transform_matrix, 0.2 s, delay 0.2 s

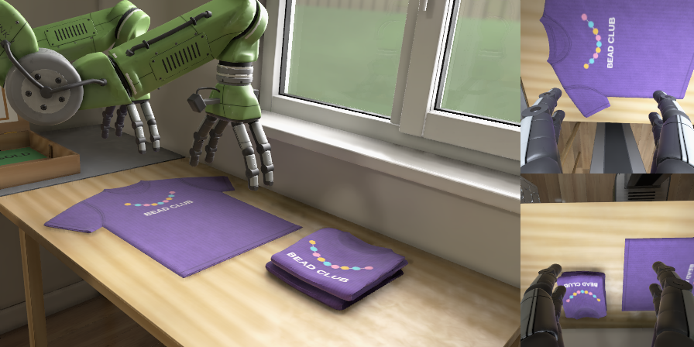R 347 -301 235, 0 0 -100, 0 100 0, 126, tips 18 -74 147, 18 74 147, -18 74 147, -18 -74 147. L 384 63 198, 0 0 -100, 0 -100 0, 126, tips 18 74 147, 18 -74 147, -18 -74 147, -18 74 147. Base. Camera -237 -892 513, 71 63 -32, 68 -73 7
right matrix: -1.000 0.000 -0.001 0.347 0.000 1.000 0.001 -0.301 0.001 0.001 -1.000 0.235; gripper: 0.126; thumb: 0.018 -0.074 0.147; index: 0.018 0.074 0.147; middle: -0.018 0.074 0.147; ring: -0.018 -0.074 0.147
left matrix: 1.000 0.000 -0.002 0.384 0.000 -1.000 0.001 0.063 -0.002 -0.001 -1.000 0.198; gripper: 0.126; thumb: 0.018 0.074 0.147; index: 0.018 -0.074 0.147; middle: -0.018 -0.074 0.147; ring: -0.018 0.074 0.147
base: 0.000 0.000 0.000

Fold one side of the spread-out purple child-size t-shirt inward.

right matrix: -1.000 0.001 -0.001 0.347 0.001 1.000 0.000 -0.301 0.001 0.000 -1.000 0.200
left matrix: 1.000 -0.001 -0.001 0.384 -0.001 -1.000 0.000 0.063 -0.001 0.000 -1.000 0.162
base: 0.000 0.000 -0.001
